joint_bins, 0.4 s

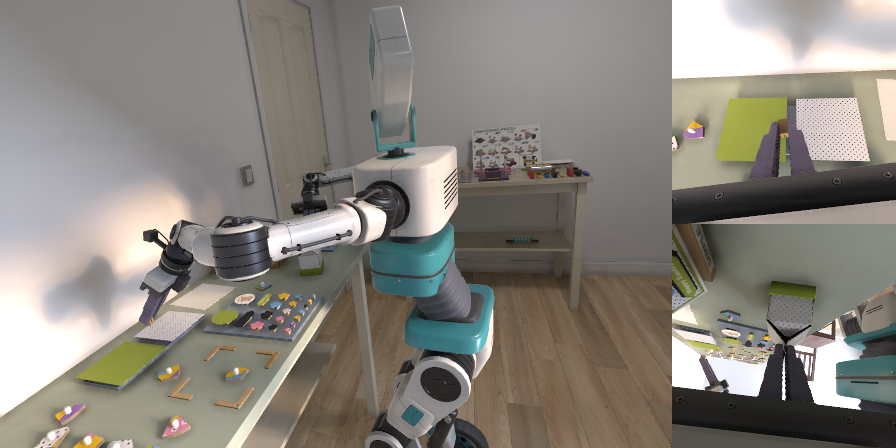R joints 84 48 -87 86 -40 76 -82, 441 -91 971, -31 76 -57, -93 -37 0, 5. L joints 111 73 -115 103 -118 58 56, 583 451 951, 61 18 -77, 28 -96 0, 13. Torso joints 330. Base. Camera -250 949 1377, 46 -84 -29, -89 -45 -12

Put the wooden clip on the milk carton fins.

128 128 128 128 128 128 128 14 139 130 128 169 138 124 109 20 128 128 128 128
